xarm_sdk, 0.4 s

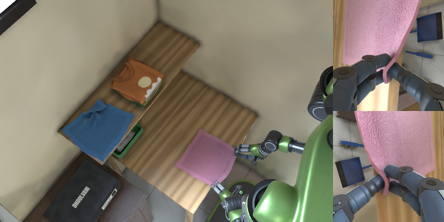R 275 -138 820, 72 33 -61, 64 0 77, 0, tips 0 -10 146, 12 3 147, -12 5 147. L 273 68 821, 72 -32 -61, -64 0 -76, 0, tips 0 7 146, 12 -6 148, -12 -6 148. Base. Camera 183 499 2493, 28 -34 -90, -81 -58 -4
right.set_servo_cartesian([275.5, -138.1, 819.9, 128.3, -12.0, 105.0])
right.set_gripper_position(0)
right.move_thumb(0.0, -10.3, 145.6)
right.move_index(11.5, 3.4, 147.1)
right.move_middle(-11.5, 5.4, 146.6)
left.set_servo_cartesian([272.9, 68.0, 821.3, -128.6, -11.9, -104.5])
left.set_gripper_position(0)
left.move_thumb(0.0, 7.3, 146.5)
left.move_index(11.5, -5.9, 147.9)
left.move_middle(-11.5, -6.0, 147.7)
base.move(0.0, 0.0, 0.0)

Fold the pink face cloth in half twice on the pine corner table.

right.set_servo_cartesian([279.3, -137.7, 826.7, 129.3, -12.4, 104.8])
right.move_thumb(0.0, 4.2, 138.4)
right.move_index(11.5, -8.9, 140.9)
right.move_middle(-11.5, -5.2, 141.6)
left.set_servo_cartesian([277.3, 67.5, 828.4, -129.0, -12.2, -104.4])
left.move_thumb(0.0, -9.3, 138.1)
left.move_index(11.5, 7.8, 141.2)
left.move_middle(-11.5, 7.3, 141.2)
